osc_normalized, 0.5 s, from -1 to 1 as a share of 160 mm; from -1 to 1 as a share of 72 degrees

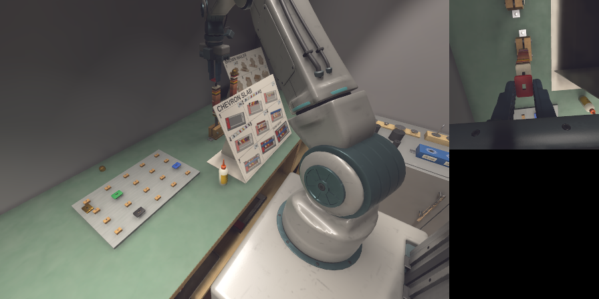R 597 -329 285, 0 0 -100, -100 2 0, 22. Base. Camera 82 300 562, 46 -63 -62, -80 -60 1

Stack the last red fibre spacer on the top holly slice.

[0.000, -0.021, -0.101, 0.000, 0.000, 0.000, 0.77, 0.000, 0.000, 0.000]
